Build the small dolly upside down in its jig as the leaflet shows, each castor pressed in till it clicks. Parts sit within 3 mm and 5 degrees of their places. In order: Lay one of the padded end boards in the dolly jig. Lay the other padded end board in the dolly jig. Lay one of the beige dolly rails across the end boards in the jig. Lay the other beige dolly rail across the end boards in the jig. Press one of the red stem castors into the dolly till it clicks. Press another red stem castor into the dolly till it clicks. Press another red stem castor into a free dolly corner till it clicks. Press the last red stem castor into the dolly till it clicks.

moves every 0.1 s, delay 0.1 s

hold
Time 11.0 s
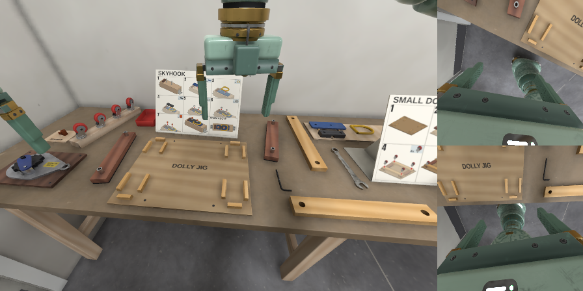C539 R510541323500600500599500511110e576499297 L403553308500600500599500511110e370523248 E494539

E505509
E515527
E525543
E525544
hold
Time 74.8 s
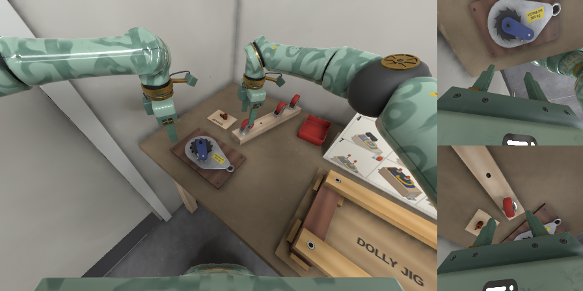C550 R529602371500600500522500403064e568538310 L465590338500600500534500406063e404529301 E500550

hold
R500512500
R500524500
R500531500
R500529500
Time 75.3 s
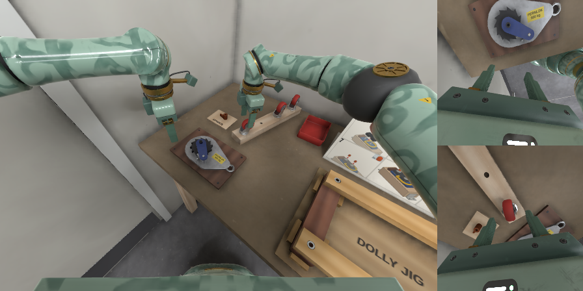C550 R529610371500600500522500402064e567542310 L465590338500600500534500406063e404529300 E500550

R499524500
R499518500
R500510499
hold
hold
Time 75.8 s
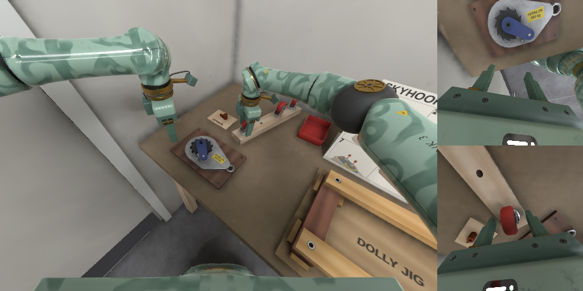C550 R529618371500600500522500403064e565547310 L465590338500600500534500406063e404529300 E500550

hold
R500499500500500500460
R500499500500500500460
R500499499500500500460
R500499499500500500472
hold
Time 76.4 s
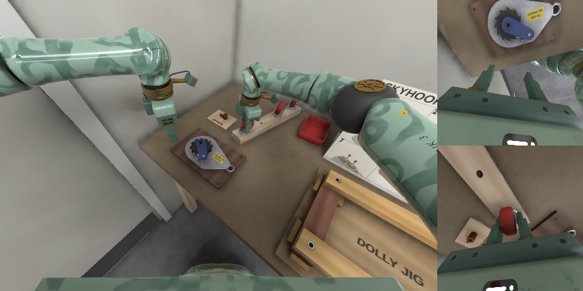C550 R529618371500600500522500403029e565547310 L465590338500600500534500406063e404529300 E500550

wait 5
R499499500
hold
hold
hold
R500488499
R500476499
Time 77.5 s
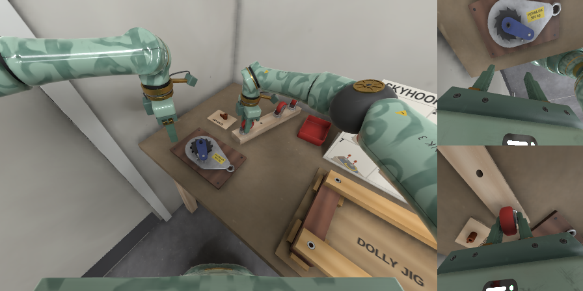C550 R529618371500600500522500403029e565546310 L465590338500600500534500406063e404529300 E500550

R501465499500498500500
R503459499500495500500
R508453500500492500500
R514452500500491500500
R524456499500490500500
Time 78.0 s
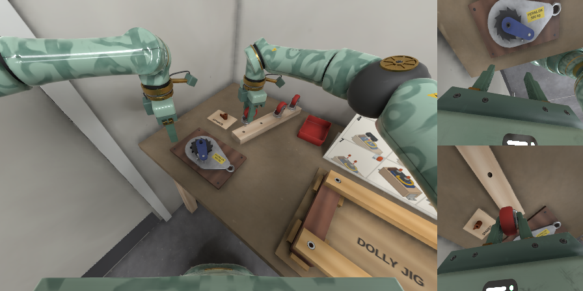C550 R531598371500600500530500405029e570534309 L465590338500600500534500406063e404529300 E500550

R532462499499490500500
R540471499499490500500
R543478500500491500500
R538487499500492500500
R528493499500494499500
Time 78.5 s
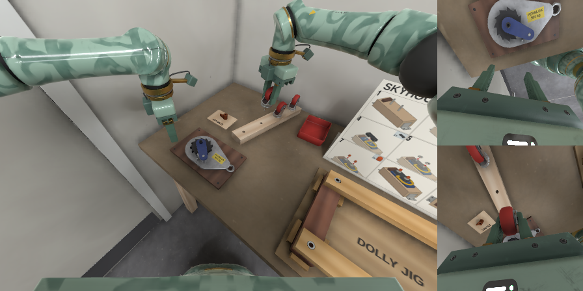C550 R549582371499600501546501411029e583525305 L465590338500600500534500406063e404529300 E500550

R515497499
hold
hold
hold
hold
B500501496
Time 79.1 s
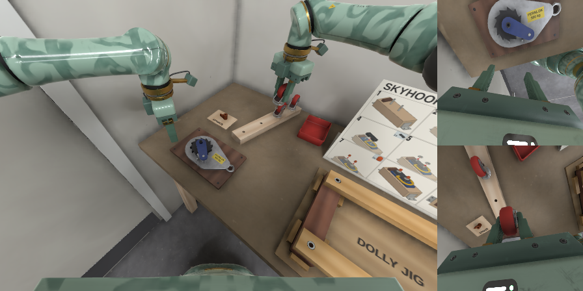C550 R555581371500600500550500413029e585524305 L465590338500600500534500406063e404529300 E500550

B500502490
B501504483
B501506476
B501507468
B501509461
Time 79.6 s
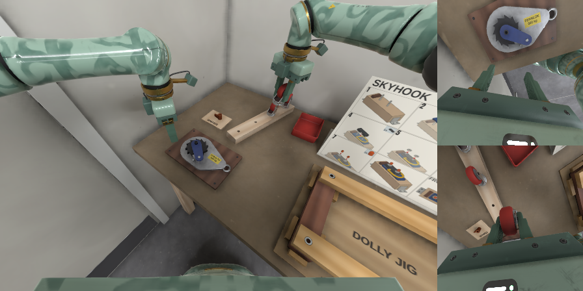C550 R555581371500600500550500413029e585524305 L466590338500600500534500406063e404529300 E500550

R501498499 B501510455
B501512449
B502513443
B503514437
B503515432
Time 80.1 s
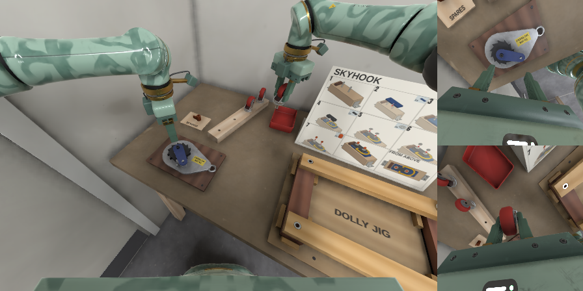C550 R555581371500600500550500413029e585524305 L466590338500600500534500406063e404529301 E500550

B503516428
R500499499 B503517424
B503518420
B503519416
B503519415
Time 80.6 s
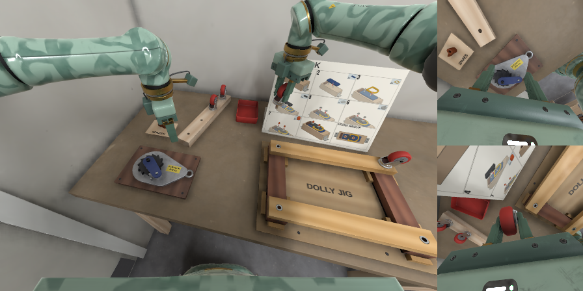C550 R555581371500600500550500413029e585524305 L465590338500600500534500406063e404529300 E500550

B503520414
B503520412
B504520411
B504520412
B504520412
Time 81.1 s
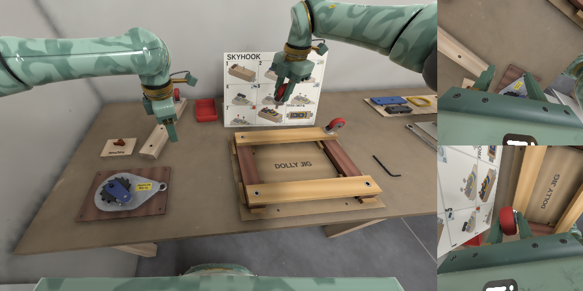C550 R555581371500600500550500413029e585524305 L465590338500600500534500406063e404529300 E500550

B503519414
B503519416
B503518418
B503518421
B503517426
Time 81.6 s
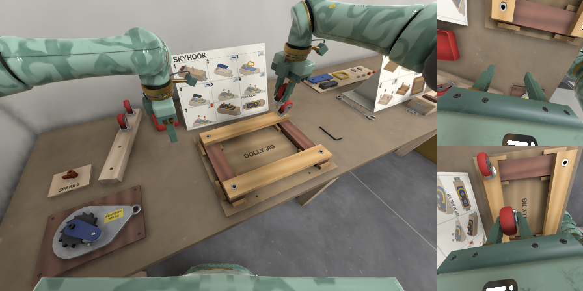C550 R555581371500600500550500413029e585524305 L465590338500600500534500406063e404529300 E500550

B503516431
B503515435
B502514440
B502512445
B502510451
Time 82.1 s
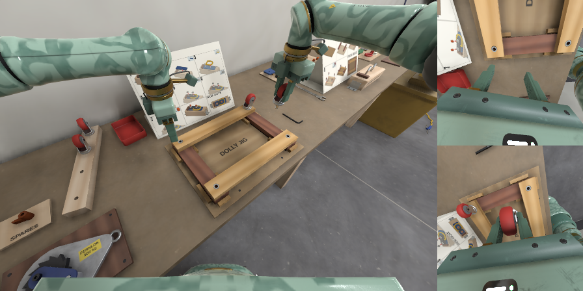C550 R555581371500600500550500413029e585524305 L465590338500600500534500406063e404529300 E500550

B501509458
B501508465
B501507472
B501505479
B500503486
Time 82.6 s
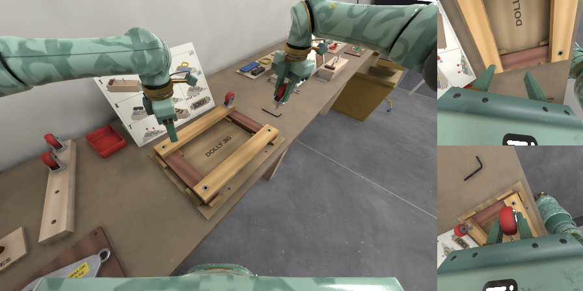C550 R555581371500600500550500413029e585524305 L466590338500600500534500406063e404529300 E500550

hold
hold
hold
hold
hold
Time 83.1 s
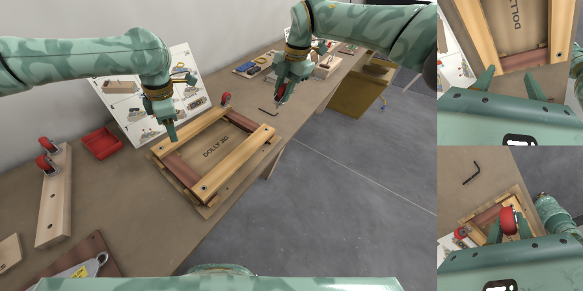C550 R555581371500600500550500413029e585524305 L465590338500600500534500406063e404529300 E500550

hold
L486500500500493500500
L470500501500486500500
L456501502500479500500
L449501502500476500500
L447501502500475500500
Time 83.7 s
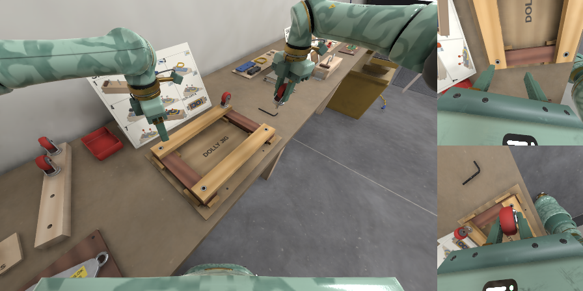C550 R555581371500600500550500413029e585524305 L452591339500600500554500416063e393529294 E500550

L446501503500475500500
L446501503500474500500
L446501503500474501500
L447501502500474501500
L447501502500475501500
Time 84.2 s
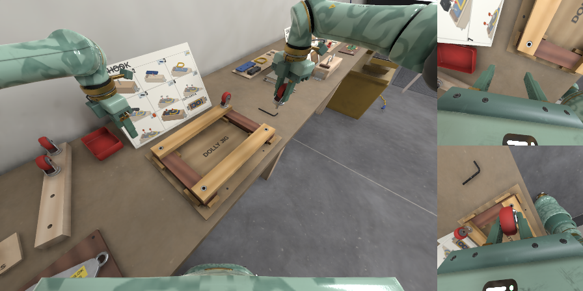C550 R555581371500600500550500413029e585524305 L424592340500600500586500449063e380531281 E500550

L446501503500475500500
L446500503500475500500
L447501503500474500500
L447501502500474501500
L447502502500474501500
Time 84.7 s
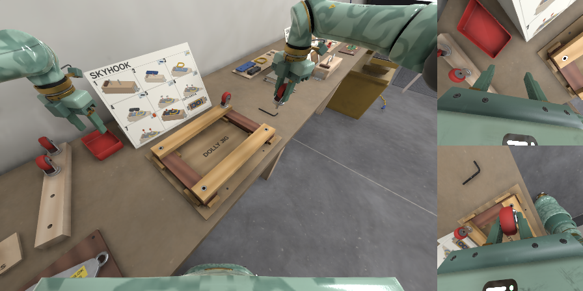C550 R555581371500600500550500413029e585524305 L396592342501600500600499493063e374533273 E500550

L447502503500475501500
L446502503500475501500e498500497
L447502503500475501500e501500500
L447503503500474501500e503502504
L447505504500474500500e507504511
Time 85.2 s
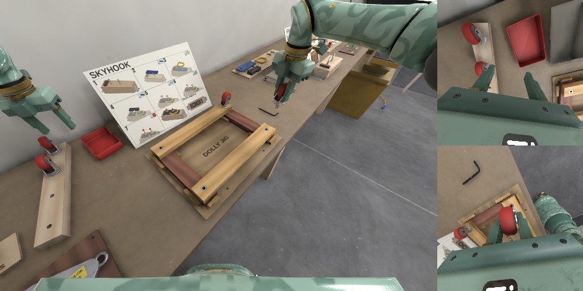C550 R555581371500600500550500413029e585524305 L368594343500600499593500538063e373534272 E500550

L448508503500475500500e510507518
L453511504501477501500e513510521
L468517502501484501500e512510518
L485520501501491501500e507511512
L496514501
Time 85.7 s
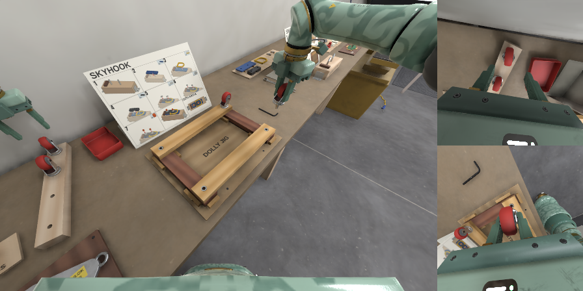C550 R555581371500600500550500413029e585525305 L346600344501600500572500570063e379539280 E500550

hold
hold
hold
L500512498500499500500
L501525498500497500500
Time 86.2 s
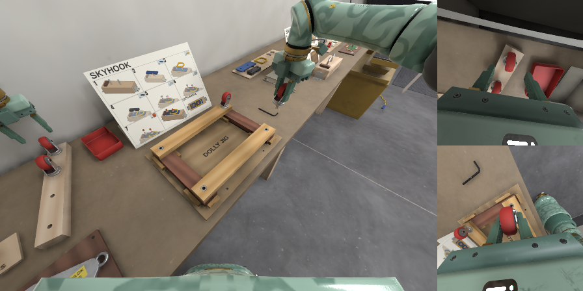C550 R555581371500600500550500413029e585524305 L346603345500600500571500571063e379540281 E500550

L501531499
L500528499
L500523499
L501517500
L501510500
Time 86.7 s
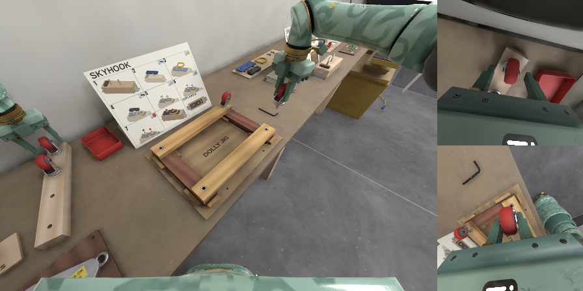C550 R555581371500600500550500413029e585524305 L346617344500600500569500572063e381547283 E500550

hold
hold
hold
L500499499500500500460
L500499500500500500460
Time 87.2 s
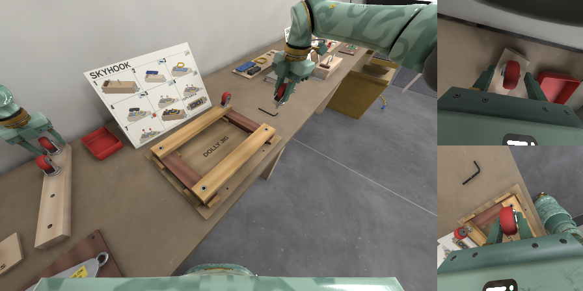C550 R555581371500600500550500413029e585524305 L346619344500600500569500572051e381548283 E500550

L500499500500500500460
L500500499500500500472
hold
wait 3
R500503501500498500500 L500488499
R501507503500495500500 L500476500500501500500
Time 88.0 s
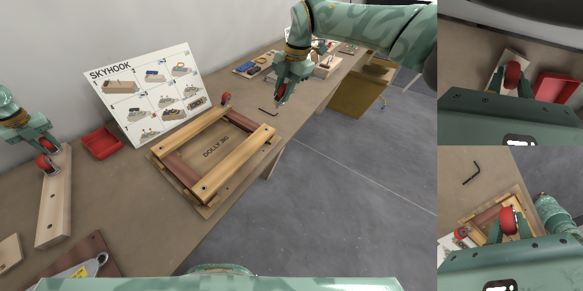C550 R555581371500600500550500413029e585525305 L346619344500600500569500572028e380547282 E500550

R501512504500492500500 L502462500500505500500
R502514503501491500500 L507455500500510501500
R501518502501490500500 L518453499500515501500e489474485
R501519502500489500500 L529457500500519500500e491476486
R500519501500488500500 L539464500500520499500e493480487
